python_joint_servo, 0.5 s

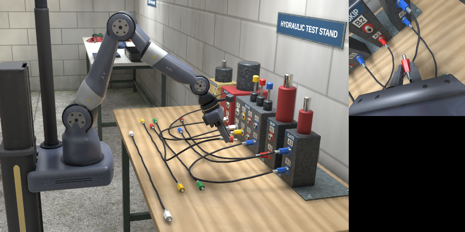R joints 15 31 90 -9 29 15, 581 -156 153, 46 -20 -87, -39 -92 0, 20. Torso joints 515. Base. Camera 50 -1508 694, 23 93 -30, 97 -23 2
arm.servo_j([0.261, 0.541, 1.576, -0.151, 0.513, 0.255])
arm.gripper.move(0.020)
torso.move(0.515)
base.move(0.000, 0.000, 0.000)

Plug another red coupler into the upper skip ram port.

arm.servo_j([0.237, 0.695, 1.351, 0.163, 0.587, -0.294])
arm.gripper.move(0.000)
